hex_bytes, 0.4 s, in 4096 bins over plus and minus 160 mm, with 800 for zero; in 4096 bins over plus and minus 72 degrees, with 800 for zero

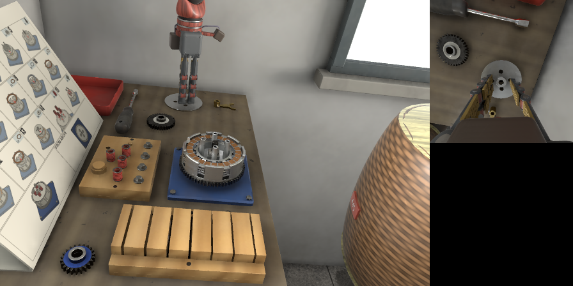R -38 404 864, 0 100 0, -27 0 96, 42. Base. Camera 1256, 6 55 84, 99 -12 0

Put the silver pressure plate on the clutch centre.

8007FB807800800800E8B800800800
